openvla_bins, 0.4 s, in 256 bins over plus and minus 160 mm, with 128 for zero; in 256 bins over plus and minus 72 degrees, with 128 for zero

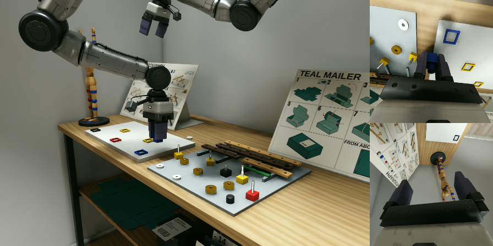R -129 -359 1139, -35 86 37, -50 16 -85, 94. L -83 36 883, -1 99 15, -60 -13 79, 22. Camera 336, -1 -97 -25

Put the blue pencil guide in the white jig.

128 128 128 128 128 128 255 90 137 135 125 123 127 0
